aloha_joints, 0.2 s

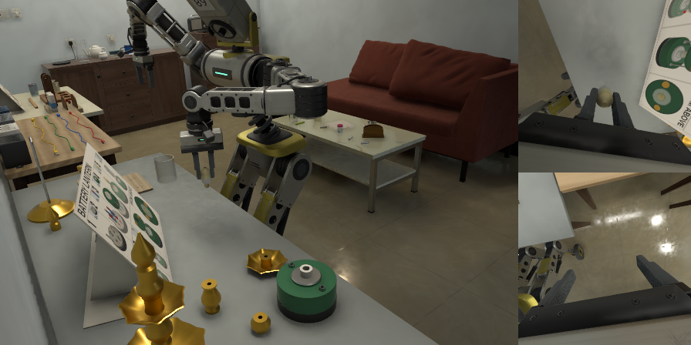R joints 143 11 93 110 42 64 72, 160 -554 275, 0 0 -100, 0 -100 0, 110. L joints 93 68 -93 126 -90 89 120, 352 256 162, 1 0 -100, 88 -48 1, 26. Torso joints 357. Base. Camera 835 1182 614, -53 -74 -41, -80 60 -6
[1.628, 1.183, -1.632, 2.197, -1.563, 1.547, 2.088, 0.23, 2.488, 0.188, 1.632, 1.926, 0.734, 1.110, 1.264, 1.00, 0.357, 0.000, 0.000, 0.000]

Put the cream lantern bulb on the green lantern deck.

[1.702, 1.290, -1.567, 2.149, -1.474, 1.657, 2.139, 0.00, 2.487, 0.188, 1.632, 1.926, 0.734, 1.110, 1.265, 1.00, 0.356, 0.000, 0.000, 0.000]
